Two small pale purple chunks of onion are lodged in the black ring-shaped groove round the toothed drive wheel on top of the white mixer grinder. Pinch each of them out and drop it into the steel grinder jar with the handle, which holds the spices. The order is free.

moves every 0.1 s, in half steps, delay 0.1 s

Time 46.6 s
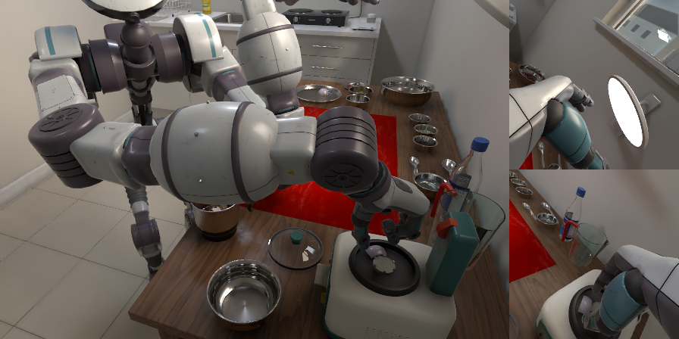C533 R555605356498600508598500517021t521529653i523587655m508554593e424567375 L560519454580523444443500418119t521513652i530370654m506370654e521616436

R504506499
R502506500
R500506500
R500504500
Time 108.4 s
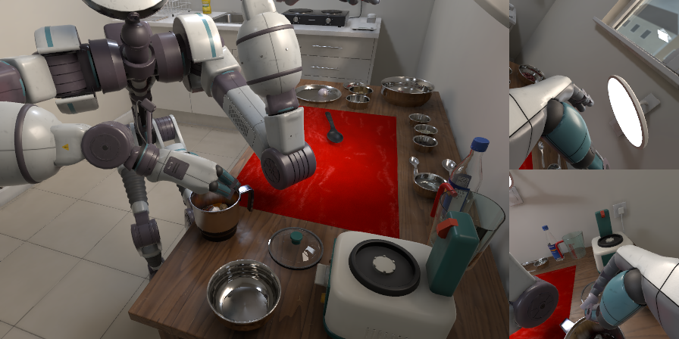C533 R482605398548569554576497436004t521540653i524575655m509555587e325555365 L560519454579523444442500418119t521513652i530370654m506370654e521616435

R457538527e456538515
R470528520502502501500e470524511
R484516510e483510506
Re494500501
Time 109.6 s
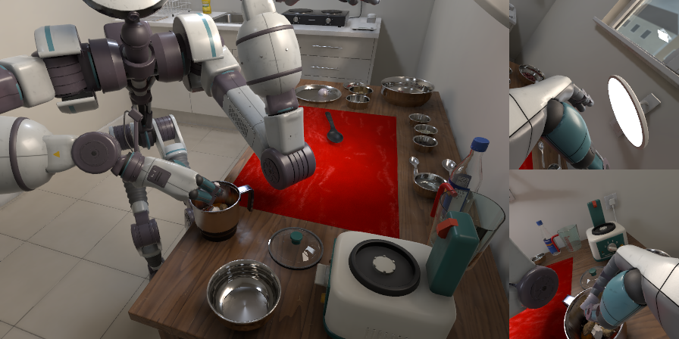C533 R474612404550567555573500432004t521540653i524575655m509555587e315564369 L560519454580523444442500418119t521513652i530370654m506370654e521616436

hold
hold
hold
hold
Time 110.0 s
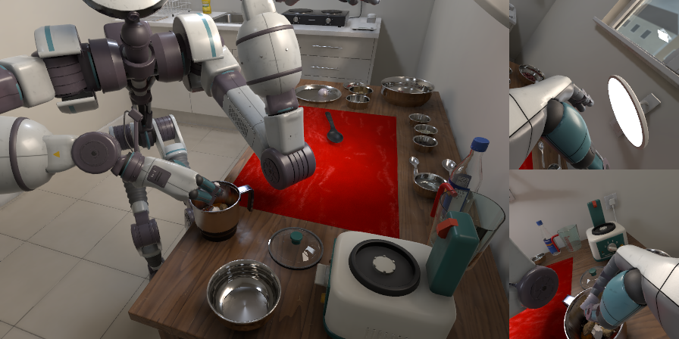C533 R474612404550567555573500432004t521540653i524575655m509555587e315564369 L560519454580523444442500418119t521513652i530370654m506370654e521616436

hold
hold
hold
hold
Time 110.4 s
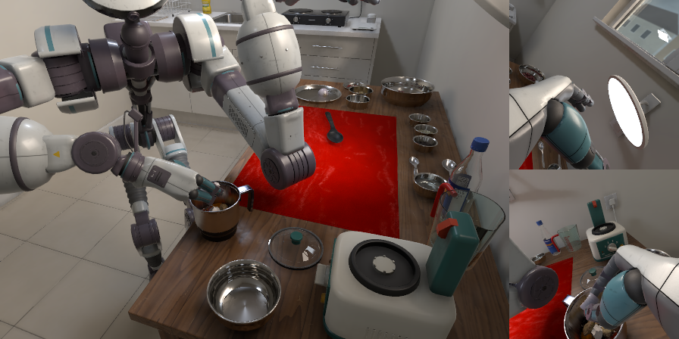C533 R474612404550567555573500432004t521540653i524575655m509555587e315564369 L560519454580523444442500418119t521513652i530370654m506370654e521616436

hold
hold
hold
hold
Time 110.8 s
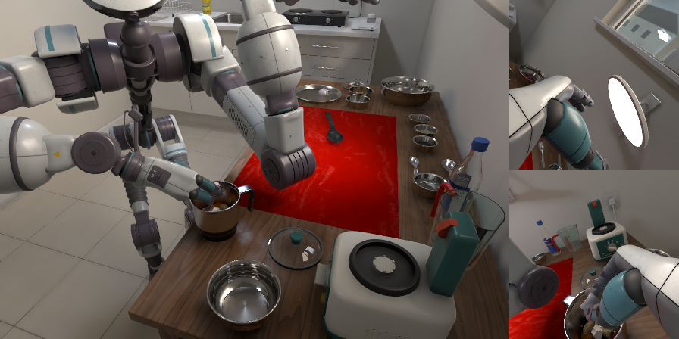C533 R474612404550567555573500432004t521540653i524575655m509555587e315564369 L560519454580523444442500418119t521513652i530370654m506370654e521616436

Ri500498500
Rt500501500i500499500
Rt500499500i500500499
Ri500501500
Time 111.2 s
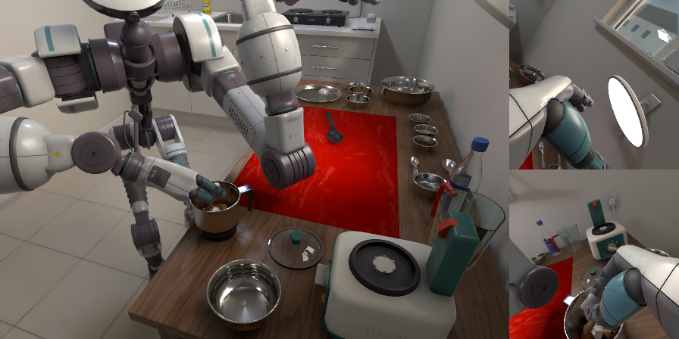C533 R474612404550567555573500432005t521540653i524576655m509555587e315564369 L560519454580523444442500418119t521513652i530370654m506370654e521616436

Rt500499500
Rt500499500i500502500
Rt500496500i499504500m500500502
Rt500493500i499507500m500500503
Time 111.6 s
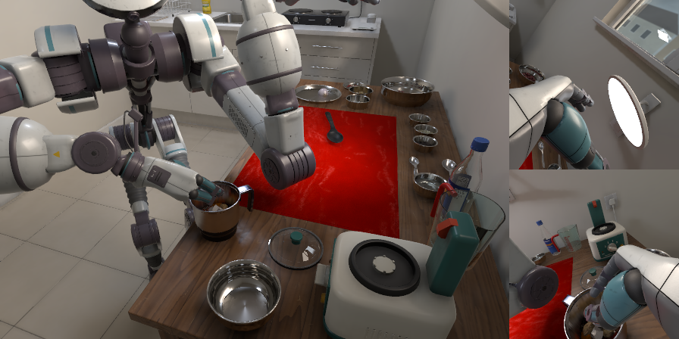C533 R474612404550567555573500432007t521539653i524577655m509555587e315564369 L560519454580523444442500418119t521513652i530370654m506370654e521616436

Rt500491500i498510500m500499504
Rt500489500i498511500m500500503
Rt500489500i498511500m500500503
Rt500488500i499511500
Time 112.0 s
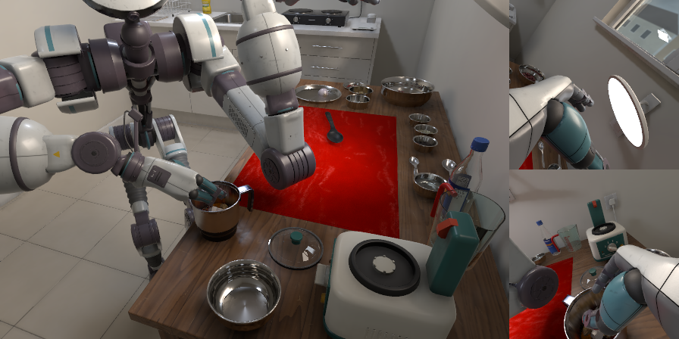C533 R474612404550567555573500432023t521528653i522589655m509554591e315564369 L560519454580523444442500418119t521513652i530370654m506370654e521616436

Rt500488500i499511500
Rt500488500i500511500
Rt500489500i500511500
Rt500489500i500511500
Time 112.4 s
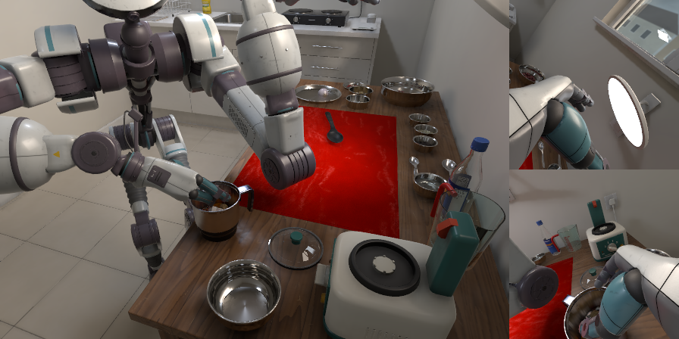C533 R474612404550567555573500432044t521514653i521602655m509554592e315564369 L560519454580523444442500418119t521513652i530370654m506370654e521616436

Rt500489500i500511500
Rt500488500i500511500
Rt500488500i500511500
Rt500489500i500510499
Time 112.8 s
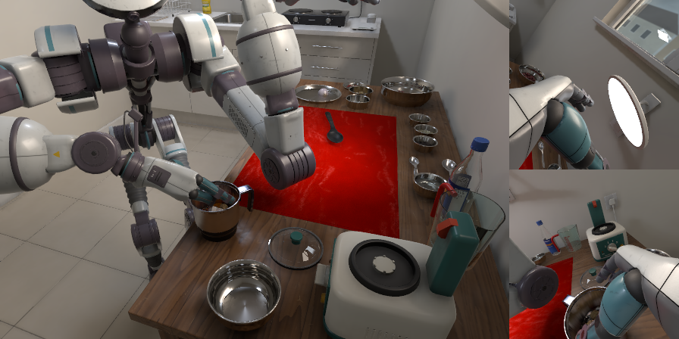C533 R474612404550567555573500432066t521499654i521617655m509554592e315564369 L560519454580523444442500418119t521513652i530370654m506370654e521616436

Rt501490499i501509498
Rt501493498i501507498
hold
Ri500503499
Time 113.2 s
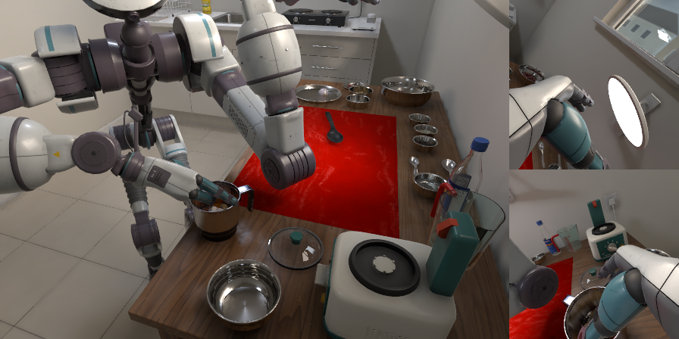C533 R474612404550567555573500432084t522487652i522627654m509554592e315564369 L560519454580523444442500418119t521513652i530370654m506370654e521616436

hold
hold
hold
hold
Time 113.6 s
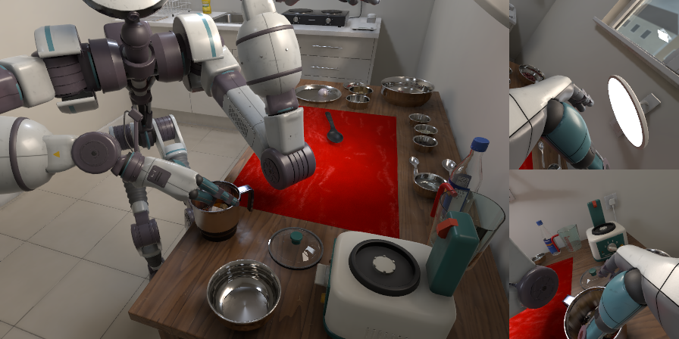C533 R474612404550567555573500432085t522486651i522629653m509554592e315564369 L560519454580523444442500418119t521513652i530370654m506370654e521616436

hold
hold
hold
hold
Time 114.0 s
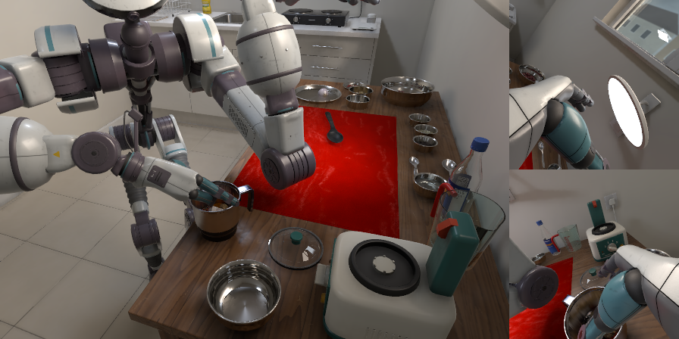C533 R474612404550567555573500432085t522486651i522629653m509554592e315564369 L560519454580523444442500418119t521513652i530370654m506370654e521616436

hold
hold
hold
R500486500
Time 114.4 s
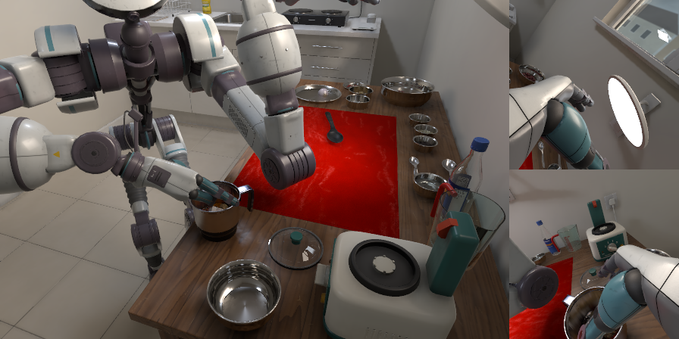C533 R474612404550567555573500432085t522486651i522629653m509554592e315564369 L560519454580523444442500418119t521513652i530370654m506370654e521616436

R500470500
R498450499
R495438495e489454507
R489426488500500498500e480444513
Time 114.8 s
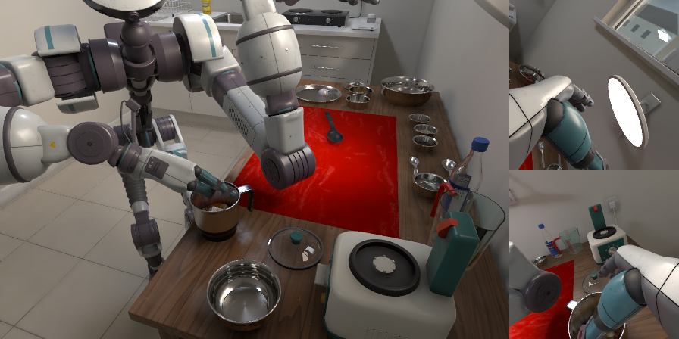C533 R474605403550567555573500432085t522486651i522629653m509554592e314561369 L560519454580523444443500418119t521513652i530370654m506370654e521616436

R483420481
R481428480
R483440481
R487458487
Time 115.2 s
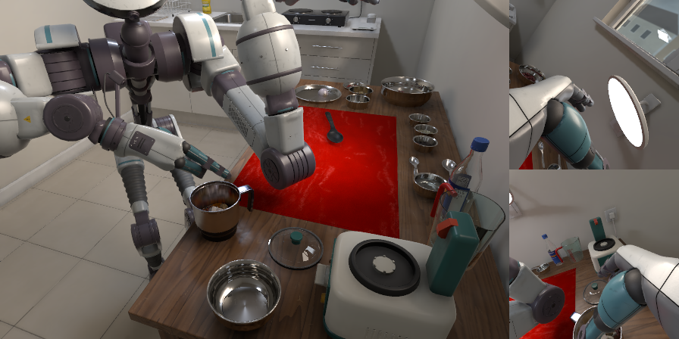C533 R470590400551567554573500432085t522486651i522629653m509554592e309551372 L560519454580523444443500418119t521513652i530370654m506370654e521616436

R492470492
R495484497
hold
hold
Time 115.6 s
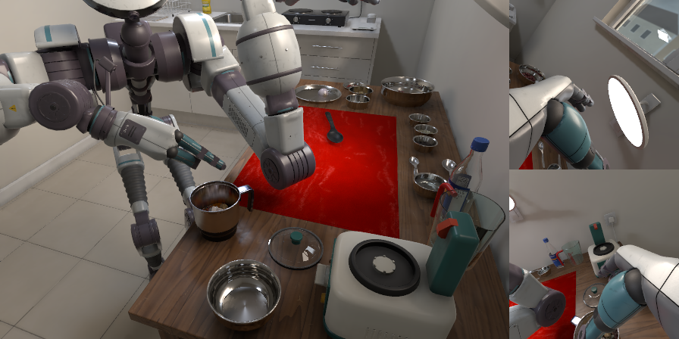C533 R469585398551567554573500432085t522486651i522629653m509554592e307548374 L560519454580523444442500418119t521513652i530370654m506370654e521616436

hold
hold
hold
hold
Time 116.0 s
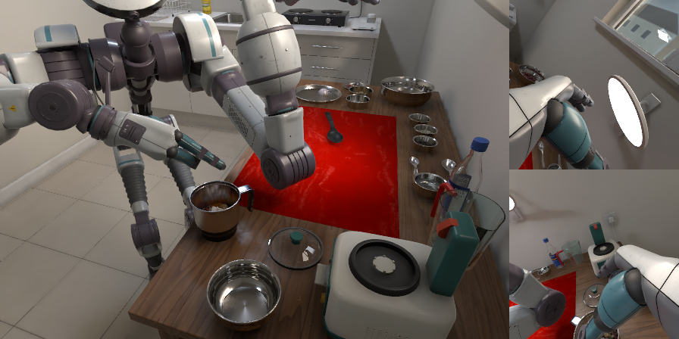C533 R469585398551567555573500432085t522486651i522629653m509554592e307548374 L560519454580523444442500418119t521513652i530370654m506370654e521616436

hold
hold
hold
hold
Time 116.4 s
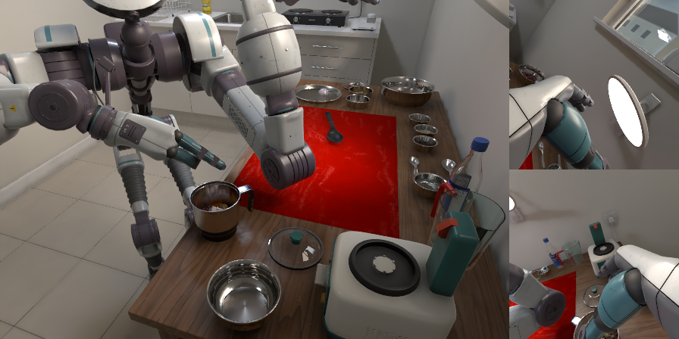C533 R469585398551567555573500432085t522486651i522629653m509554592e307548374 L560519454580523444442500418119t521513652i530370654m506370654e521616436

hold
hold
hold
hold
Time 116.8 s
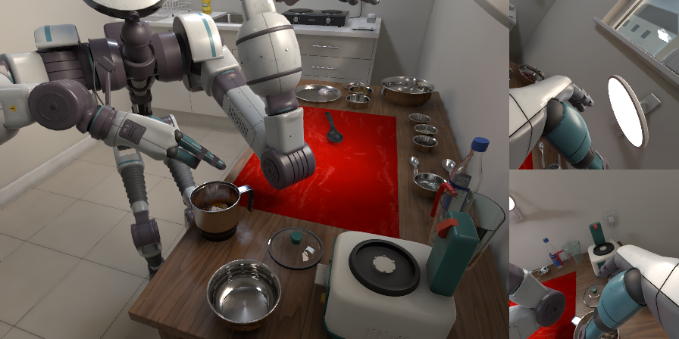C533 R469585398551567555573500432085t522486651i522629653m509554592e307548374 L560519454580523444442500418119t521513652i530370654m506370654e521616436

hold
hold
hold
hold
